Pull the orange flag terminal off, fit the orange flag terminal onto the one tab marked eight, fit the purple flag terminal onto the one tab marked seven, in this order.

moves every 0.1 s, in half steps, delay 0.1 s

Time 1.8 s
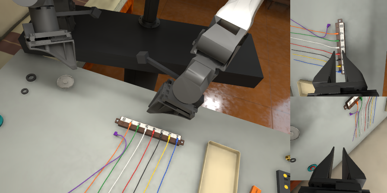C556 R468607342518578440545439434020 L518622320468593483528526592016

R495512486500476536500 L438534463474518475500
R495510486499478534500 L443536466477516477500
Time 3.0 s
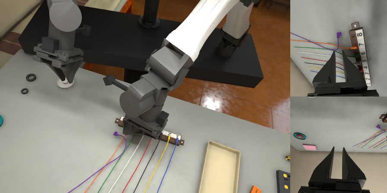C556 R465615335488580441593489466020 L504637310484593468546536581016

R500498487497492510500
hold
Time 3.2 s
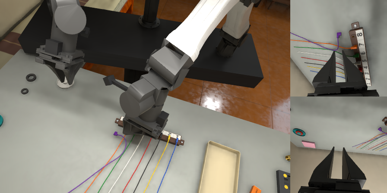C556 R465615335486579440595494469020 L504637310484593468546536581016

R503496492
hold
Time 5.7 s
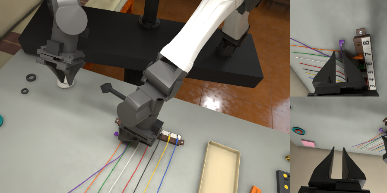C556 R465615334486579440595495470020 L501642308479593469546538581016

L508532503501512498500
L504540501
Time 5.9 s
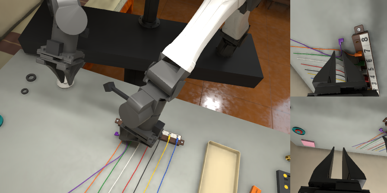C556 R465615334486579440595495470020 L502643308478593469549537579016

L503538502
L505532504504502498500
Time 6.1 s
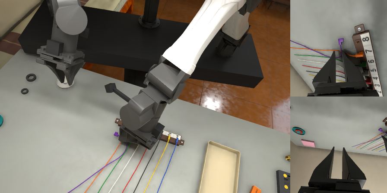C556 R465615334486579440595495470020 L501644307477592469552539576016

hold
hold
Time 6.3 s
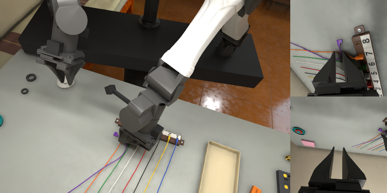C556 R465615334486579440595495470020 L501646308476592469552539576016

hold
L498496496500500500500
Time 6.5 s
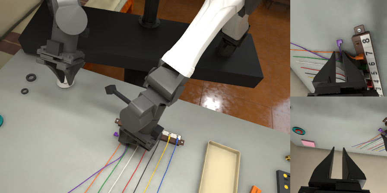C556 R465615334486579440595495470020 L501646308476592470552539576016

L494474491498500503500
L493466492496500502500
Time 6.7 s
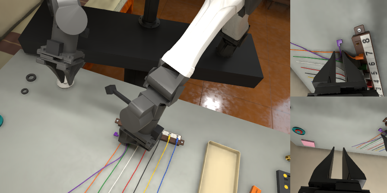C556 R465615334486579440595495470020 L501645308476592470552539576016

L493466500497502500500
L498486499498500499500
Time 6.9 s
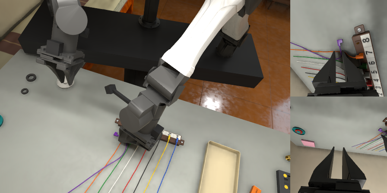C556 R465615334486579440595495470020 L501645308477592470552538576016

L500512500500500497500
L500520497
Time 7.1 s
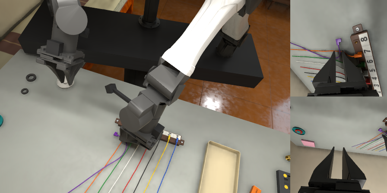C556 R465615334486579440595495470020 L502645308478593471553537577016

L499526494
L501528496498500499500
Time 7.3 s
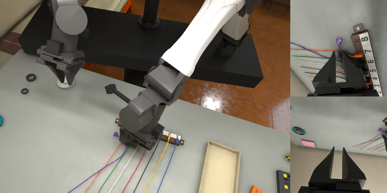C556 R465615334486579440595495470020 L501645308478593470553537576016

L500526497
hold
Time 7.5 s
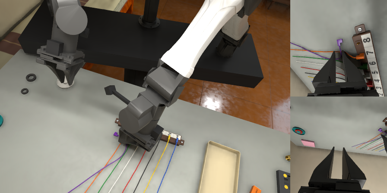C556 R465615334486579440595495470020 L501646307477593470552538576016

L501520496
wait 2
L496518499
L490518500500498500500
L490520500
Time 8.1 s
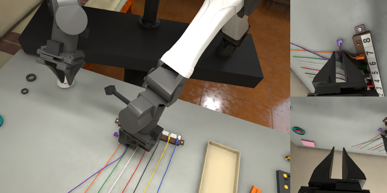C556 R465615334486579440595495470020 L501646308477593470553538576016

L490520500
hold
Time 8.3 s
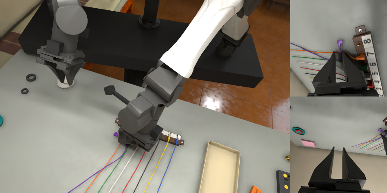C556 R465615334486579440595495470020 L500646308477593470552538577016

L493520500
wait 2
L493520500498500499483
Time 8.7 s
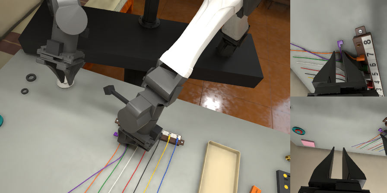C556 R465615334486579440595495470020 L500646308477593470552538576016

hold
hold
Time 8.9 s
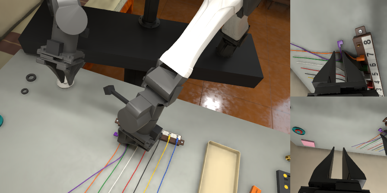C556 R465615334486579440595495470020 L500646308477593470552538576008

hold
hold
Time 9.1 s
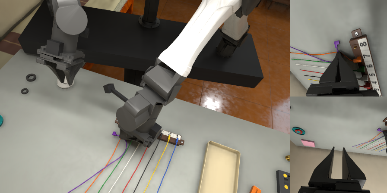C556 R465615334486579440595495470020 L500646309478593471554536576000

hold
L494494488
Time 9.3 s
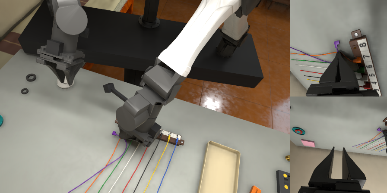C556 R465615334486579440595495470020 L500646310478593471554536576000

L496472492498498503500
L503458490498500506500
